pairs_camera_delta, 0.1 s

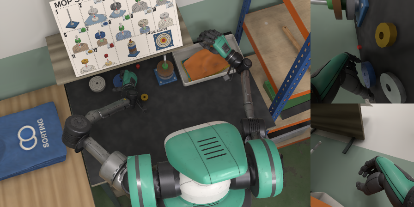R 208 -282 1845, -76 -33 55, -28 -60 -75, 20, tips 15 29 124, 21 64 125, 4 65 125, -12 64 122, -28 67 109. L -158 -107 1903, -62 -9 78, -52 79 -33, 68, tips 15 10 124, 15 -103 124, 6 -43 74, -10 -40 66, -22 -39 59. Base. Camera 1709, -4 -41 -91

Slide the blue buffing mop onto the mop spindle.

R: position x=+0 y=+0 z=+0 thumb thumb_x=+0 thumb_y=+0 thumb_z=+0 index index_x=+0 index_y=+0 index_z=+0 middle middle_x=+0 middle_y=+0 middle_z=+0 ring ring_x=+0 ring_y=+0 ring_z=+0 little little_x=+0 little_y=+0 little_z=+0 | L: position x=+0 y=+1 z=+3 rotation rx=+0.1 ry=+0.1 rz=+0.1 grip=-1 thumb thumb_x=+0 thumb_y=+0 thumb_z=+0 index index_x=+0 index_y=+1 index_z=+0 middle middle_x=+0 middle_y=+0 middle_z=+0 ring ring_x=+0 ring_y=+0 ring_z=-1 little little_x=+0 little_y=+0 little_z=+0 | base forward=+0 left=+0 turn_left=+0.0
